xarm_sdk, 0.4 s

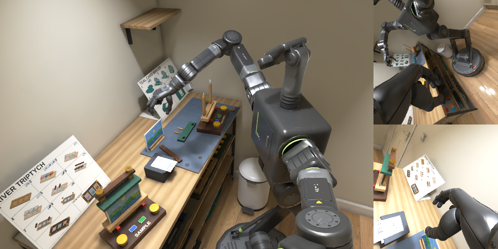R 457 -290 1178, 25 5 -97, 95 20 26, 57, tips 15 11 124, 24 83 125, 7 83 125, -10 40 66, -21 39 60. L 385 516 1202, 17 -11 -98, 55 84 0, 24, tips 15 -28 124, 23 -66 126, 7 -66 126, -10 -40 66, -21 -39 60. Base. Camera 397 751 1860, -5 -80 -59, -99 11 -7
right.set_servo_cartesian([457.3, -290.2, 1178.5, 165.0, 0.0, 101.9])
right.set_gripper_position(505)
right.move_thumb(14.7, 10.7, 124.2)
right.move_index(23.9, 82.8, 125.2)
right.move_middle(6.6, 82.7, 125.3)
right.move_ring(-10.1, 40.2, 66.2)
right.move_little(-21.2, 39.4, 59.6)
left.set_servo_cartesian([384.6, 516.3, 1202.5, 179.8, 11.6, 146.6])
left.set_gripper_position(208)
left.move_thumb(15.2, -27.5, 124.2)
left.move_index(23.3, -65.7, 125.9)
left.move_middle(6.6, -66.3, 125.6)
left.move_ring(-9.8, -40.1, 66.2)
left.move_little(-21.4, -39.3, 59.6)
base.move(0.0, 0.0, 0.0)

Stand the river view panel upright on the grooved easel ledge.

right.set_servo_cartesian([457.7, -290.8, 1178.2, 165.0, -0.1, 101.9])
right.move_thumb(14.7, 10.6, 124.2)
right.move_index(23.9, 82.6, 125.2)
right.move_middle(6.6, 82.6, 125.3)
right.move_ring(-10.2, 40.4, 65.5)
right.move_little(-21.6, 39.3, 59.0)
left.set_servo_cartesian([384.9, 515.6, 1202.7, 179.8, 11.5, 146.6])
left.set_gripper_position(207)
left.move_thumb(15.3, -27.3, 124.3)
left.move_index(23.3, -65.8, 125.8)
left.move_middle(6.6, -66.4, 125.6)
left.move_ring(-9.8, -40.1, 66.3)
left.move_little(-21.1, -39.3, 59.3)
base.move(5.8, -5.1, -9.7)
